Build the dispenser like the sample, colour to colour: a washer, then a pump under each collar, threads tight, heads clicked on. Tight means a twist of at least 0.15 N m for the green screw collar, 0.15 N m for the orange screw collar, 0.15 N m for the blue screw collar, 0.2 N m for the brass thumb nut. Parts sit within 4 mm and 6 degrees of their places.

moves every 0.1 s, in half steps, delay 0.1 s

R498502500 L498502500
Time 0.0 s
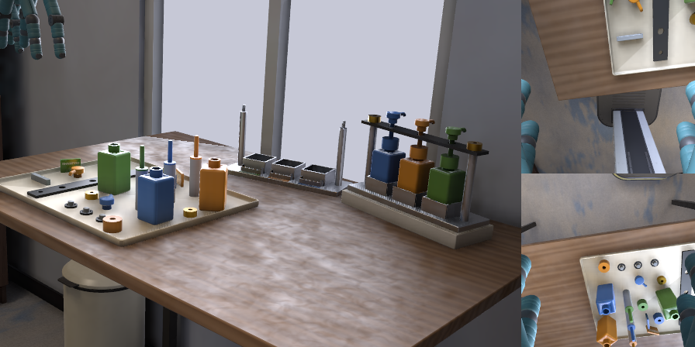C516 R415540537500600500435500576111t519434631i519566631m481566631r481434631e400478462 L379550626500600500565500424111t519566631i519434631m481434631r481566631e305508641

R498496500 L498496500
R498482500e500480502 L498482500e502480498
R498462498e500462502 L498462498e502462498
R498444498e500446502 L498444498e502446498
R496434497e498440502 L496436497e502440498
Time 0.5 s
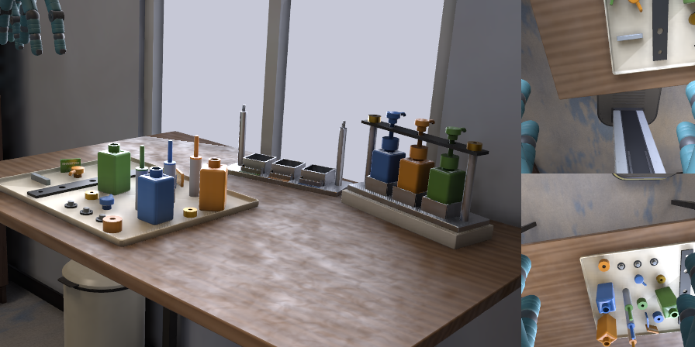C516 R415536537500600500435500576111t519434631i519566631m481566631r481434631e400474462 L380547626500600500565500424111t519566631i519434631m481434631r481566631e305504641

R496438497e500440502 L496438497e502440498
R498444500e502440502 L498444500e502440498
R498460500e504446503 L498458500e502448500
hold
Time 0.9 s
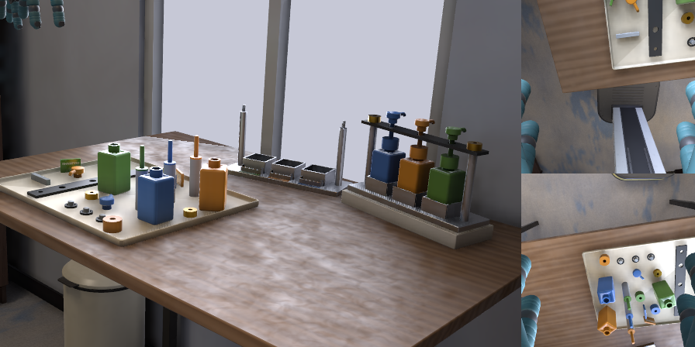C516 R415526537500600500435500576111t519434631i519566631m481566631r481434631e400465462 L379537626500600500565500424111t519566631i519434631m481434631r481566631e305494641

hold
hold
hold
hold
B501497504
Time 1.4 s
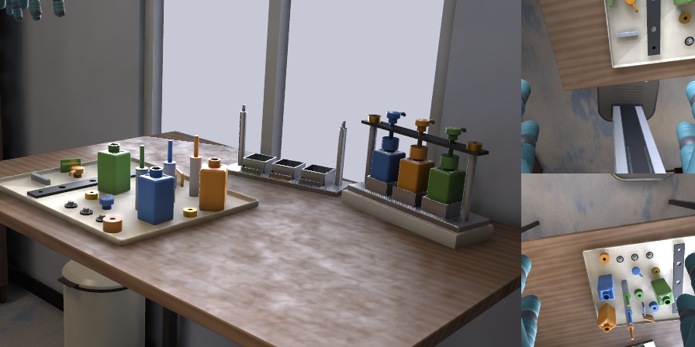C516 R415525537500600500435500576111t519434631i519566631m481566631r481434631e400463462 L380535626500600500565500424111t519566631i519434631m481434631r481566631e305493641

B505491513
B510482525
B516473537
B521465548
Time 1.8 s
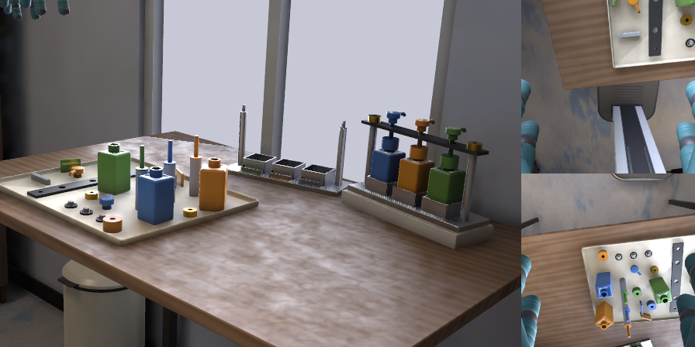C516 R418524540500600500432500573111t519434631i519566631m481566631r481434631e411463465 L378535627500600500568500427111t519566631i519434631m481434631r481566631e305493638

B525459558
B528453566
B532449573
B535445579
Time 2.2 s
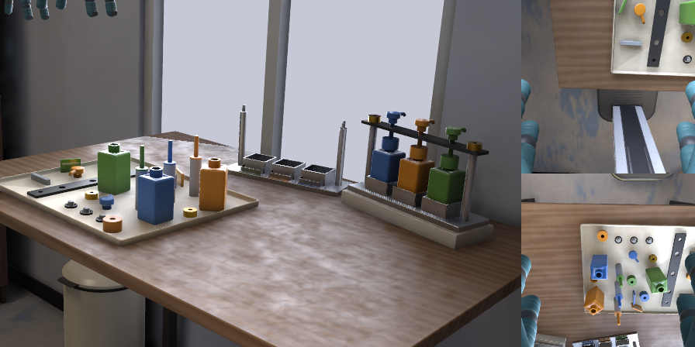C516 R434524551500600500420500560111t519434631i519566631m481566631r481434631e440463477 L380535631500600500580500440111t519566631i519434631m481434631r481566631e305493628

B536444582
B536443583
B536443582
B535444580
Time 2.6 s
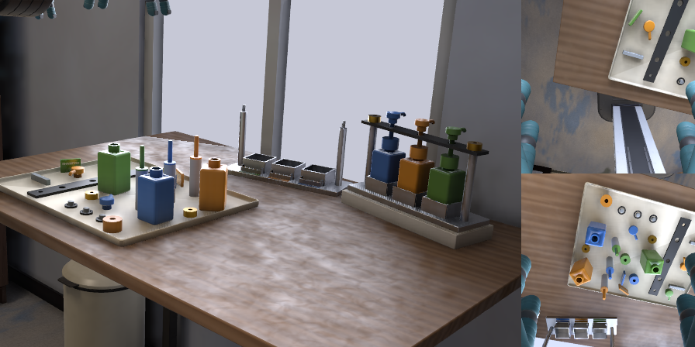C516 R451525572500600500408500540111t519434631i519566631m481566631r481434631e474463501 L380535636500600500592500460111t519566631i519434631m481434631r481566631e307493616

B533447575
B530452569
B527457561
B522464552
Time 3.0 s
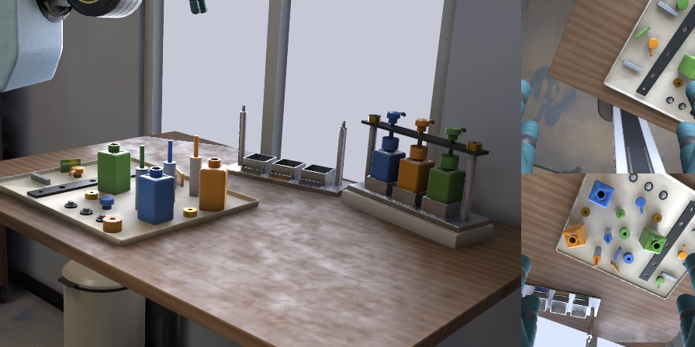C516 R462525593500600500402500520111t519434631i519566631m481566631r481434631e498463527 L379535641500600500598500480111t519566631i519434631m481434631r481566631e311493607

B517471541
B512479529
B507487517
hold
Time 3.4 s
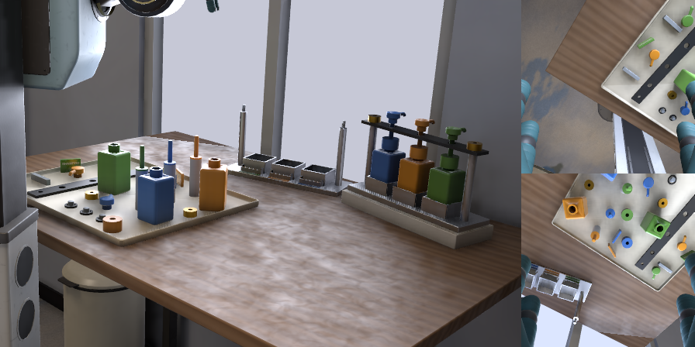C516 R465525605500600500400500510111t519434631i519566631m481566631r481434631e507463541 L378535644500600500600500491111t519566631i519434631m481434631r481566631e313493602

hold
hold
hold
hold
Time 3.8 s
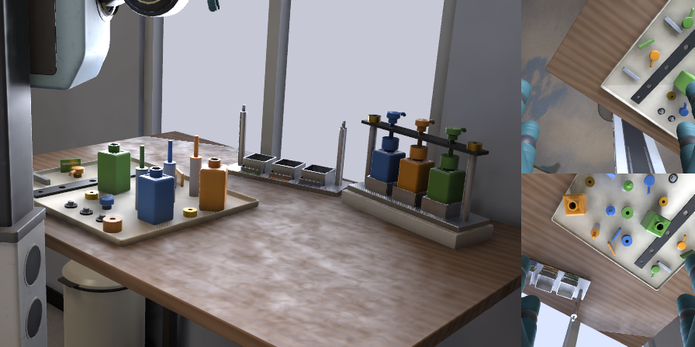C516 R464524604500600500400500509111t519434631i519566631m481566631r481434631e507463541 L377535643500600500600500491111t519566631i519434631m481434631r481566631e314493602

hold
hold
hold
hold
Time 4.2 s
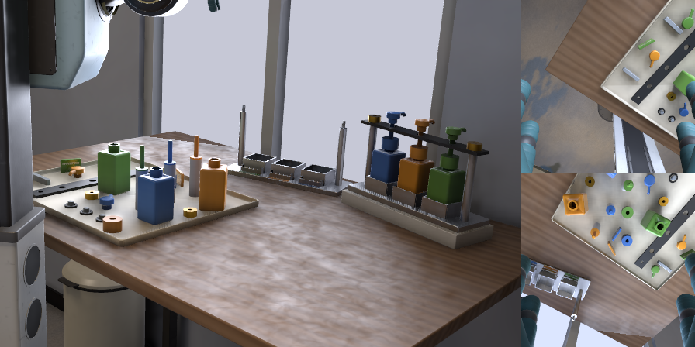C516 R465525605500600500400500509111t519434631i519566631m481566631r481434631e507463541 L377535644500600500600500491111t519566631i519434631m481434631r481566631e314493603

hold
hold
hold
hold
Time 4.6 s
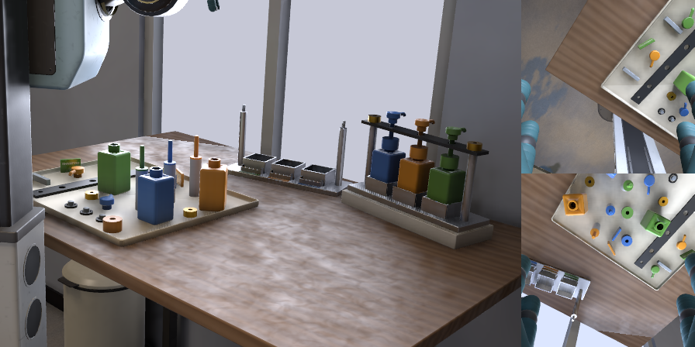C516 R465524605500600500400500509111t519434631i519566631m481566631r481434631e507463541 L377535644500600500600500491111t519566631i519434631m481434631r481566631e314493603

R507500497502500500500
R518496499504498503500
R536492500507496505500e516512474
R555490499509494507500e523520459
R571490497513492510500e531528446
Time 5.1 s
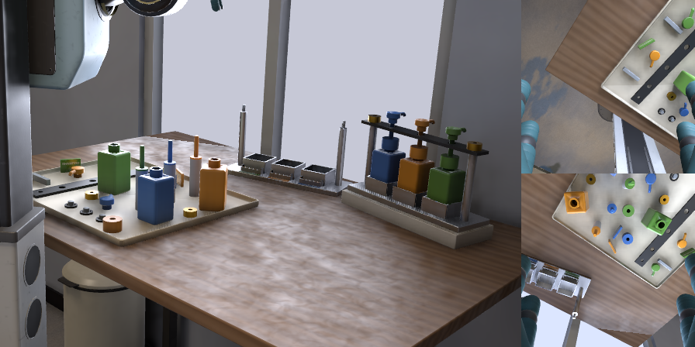C516 R468524605498600502400498508111t519434631i519566631m481566631r481434631e510465537 L377535644500600500600500491111t519566631i519434631m481434631r481566631e314493602

R584494495516486513500e540544439
R590500492518480515500e547558434
R591510488521472520500e551574433
R585524487523464522500e554592440
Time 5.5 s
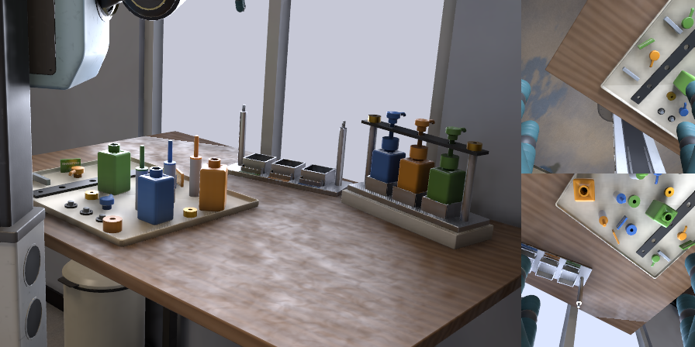C516 R481522605490599510401490500111t519434631i519566631m481566631r481434631e517474527 L377535644500600500600500491111t519566631i519434631m481434631r481566631e314493602

R571540489525454522500
R550556494525442522500e553616470
R520568503527430520500e552626494
R490576515529418519500e547628522
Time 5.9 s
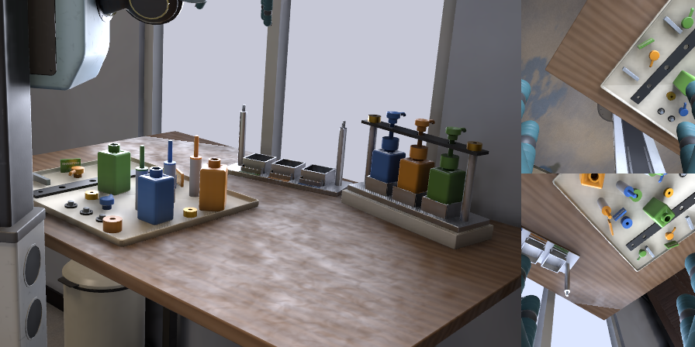C516 R492528604472594518406478473111t519434631i519566631m481566631r481434631e526491520 L377535644500600500600500491111t519566631i519434631m481434631r481566631e314493603

R456580525534406514500e541628549
R428578533535394508500e533610576
R405572536538386500500e521590598
R391562534538380492500e510566615 Le502500498
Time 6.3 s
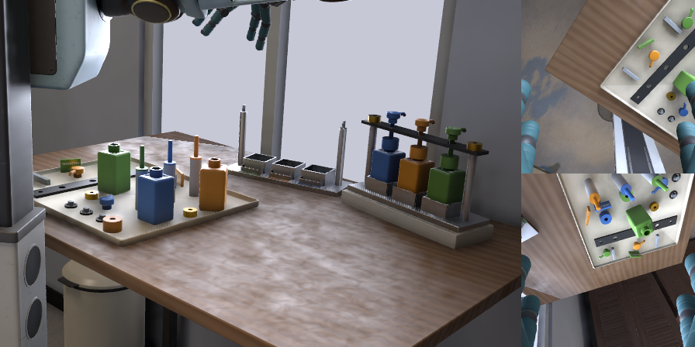C516 R486540608455588516435480427111t519434631i519566631m481566631r481434631e531509529 L378535644500600500600500491111t519566631i519434631m481434631r481566631e314493603

R386554529539378484500e499542621 Le502498500
R391546523538378476500e489512624 Le502498500
R406544516536382467500e480486616
R425540511532388463500e473462607
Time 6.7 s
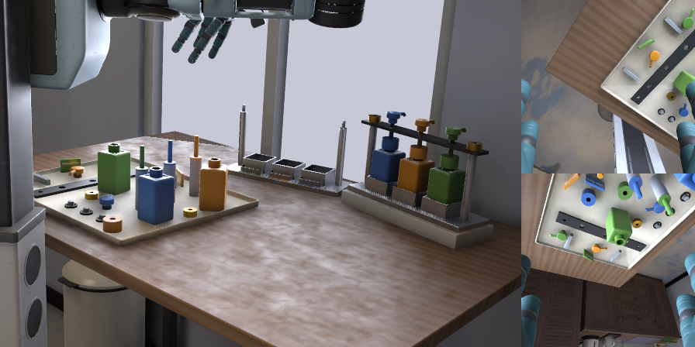C516 R468549613456590504495501400111t519434631i519566631m481566631r481434631e530514548 L377535644500600500600500491111t519566631i519434631m481434631r481566631e314492602

R446536508527398460500e471450593
R468530507523408459500e467438578
R487524506519420458500e468438562
R501520506514432460500e468436548
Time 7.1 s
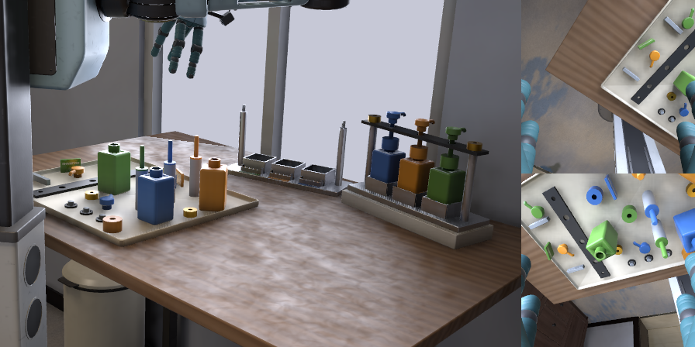C516 R460555615476597498550510414111t519434631i519566631m481566631r481434631e526506562 L377535644500600500600500491111t519566631i519434631m481434631r481566631e314492602

R509514506510444465500e472440534
R514510504507458471500e476452525
R512506504505470479500e481464517
R508504501
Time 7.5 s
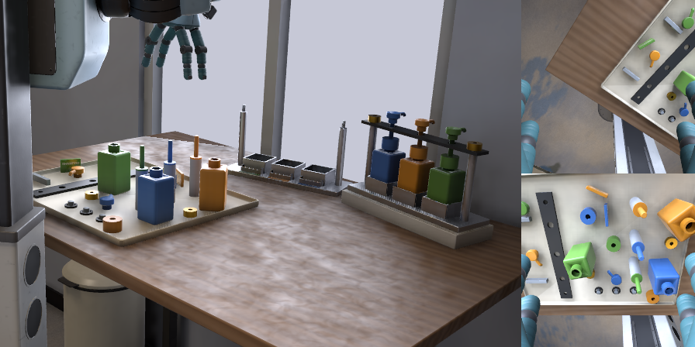C516 R462557616495600499575503434111t519434631i519566631m481566631r481434631e522498566 L377535644500600500600500491111t519566631i519434631m481434631r481566631e314492602

R504502499501492492500
hold
hold
R500502498
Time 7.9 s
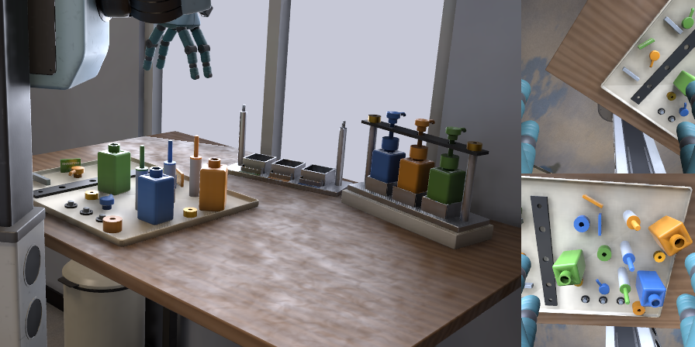C516 R463557616500600500579500439111t519434631i519566631m481566631r481434631e521497567 L377535644500600500600500491111t519566631i519434631m481434631r481566631e314492602

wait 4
R499502496
hold
hold
hold
R500472498t500503500i500497500m500497500r500503500
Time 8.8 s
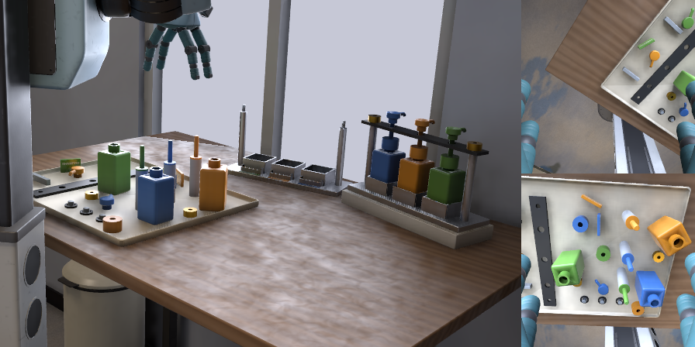C516 R463557616500600500579500438111t519434631i519566631m481566631r481434631e521497567 L377535644500600500600500491111t519566631i519434631m481434631r481566631e314492602

R503450505t500512500i500488500m500488500r500512500
R517470531498500498500t500512500
R529520557497500495500t500511500i500489500m500489500r500511500
R521586560495500493500t500511499i500490499m500490499r500510499e474514551
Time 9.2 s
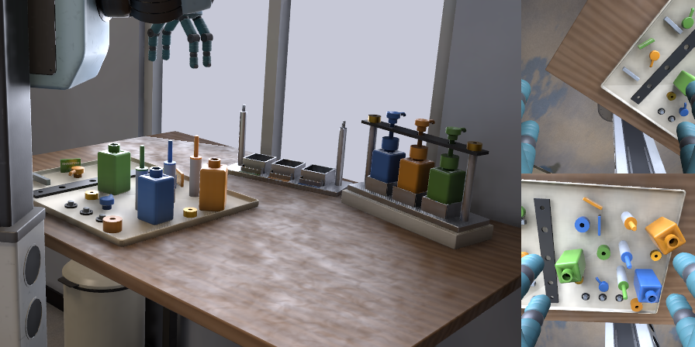C516 R465553620501600499579499438091t519447631i519554632m481554632r481446632e520496568 L377535643500600500600500491111t519566631i519434631m481434631r481566631e314492602

R501634545495500491500t500511500i500489500m500489500r500511500e468524560
R480660521495500491500t500511500i500489500m500489500r500511500e466534563
R467672501t500512500i500488500m500488500r500512500e464544563
R462672486499500496500t500512500i500489500m500489500r500511500
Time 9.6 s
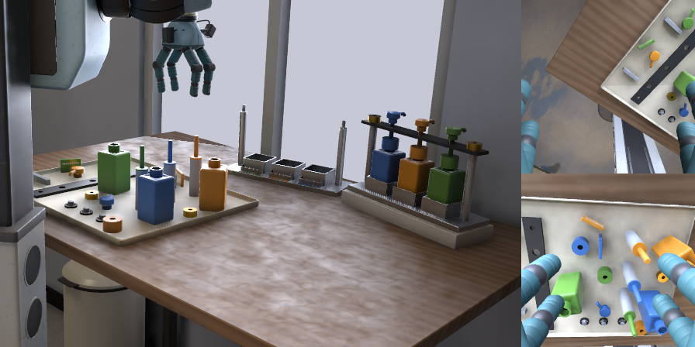C516 R464575626505600495578493438065t519461631i519542631m481542631r481458631e515501577 L377535644500600500600500491111t519566631i519434631m481434631r481566631e314493602

R461668478t500512500i500489500m500489500r500511500
R466646474t500512500i500488500m500488500r500512500
R471618477t500512500i500488500m500488500r500512500
R482576483t500512500i500487500m500487500r500513500
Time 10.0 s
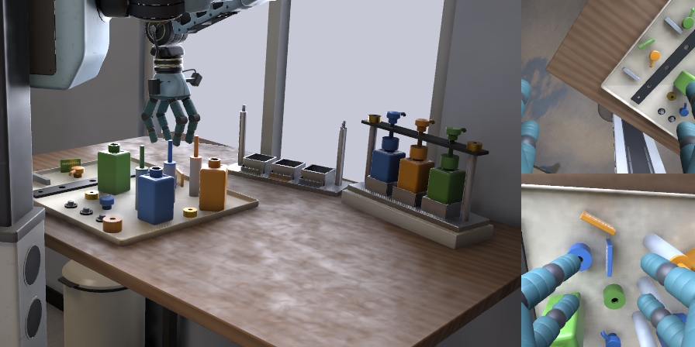C516 R459599623507600494578491438036t519476631i519529631m481529631r481471631e510509585 L377535644500600500600500491111t519566631i519434631m481434631r481566631e314492602

Rt500506500i500487500m500487500r500513500
Rt500506500i500494500m500494500r500506500
Ri500494500m500494500r500506500
Rt500505499i500493498m500493498r500507498
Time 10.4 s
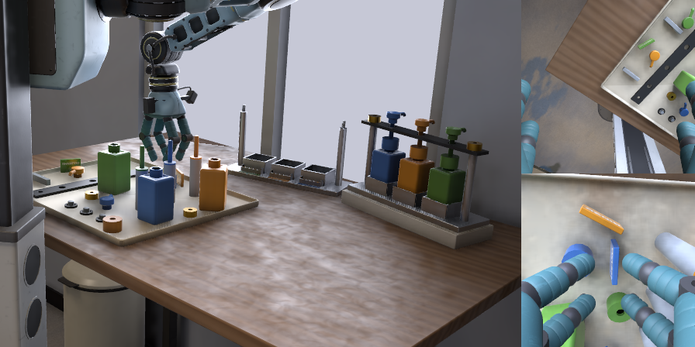C516 R458604622506600495578492438017t519484631i519518632m481518632r481482632e509512586 L377535644500600500600500491111t519566631i519434631m481434631r481566631e314492602

Rt500513495i500480492m500480492r500520492
R499510494497502495500t500498500i500501500m500501500r500499500
R500526488493504491500
R502542484492506489500
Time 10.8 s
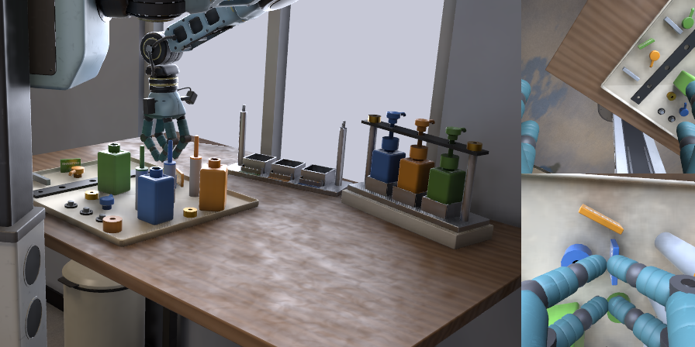C516 R458605621508599494578490438009t519487630i519512630m481512630r481488630e508512587 L377535644500600500600500491111t519566631i519434631m481434631r481566631e314492602

R504554485493506491500
R506552489
R506544491
R505532495
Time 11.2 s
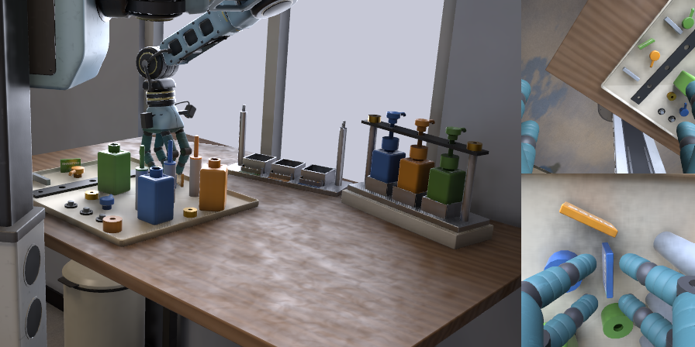C516 R459613619512599490576485436016t519484631i519516631m481516631r481483631e505516589 L377535644500600500600500491111t519566631i519434631m481434631r481566631e314492602

hold
hold
hold
hold
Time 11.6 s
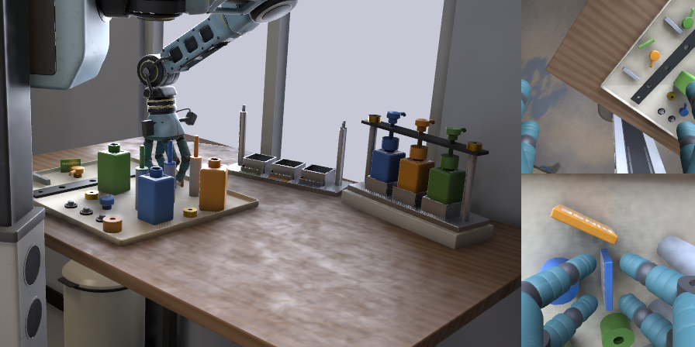C516 R459615619512599490576485436016t519484631i519517631m481517631r481483631e505517589 L377535644500600500600500491111t519566631i519434631m481434631r481566631e314492602

Rt500505500i500495500m500495500r500505500
hold
Rt500505500i500495500m500495500r500505500
Rt500505500i500495500m500495500r500505500
Rt500505500i500495500m500495500r500505500
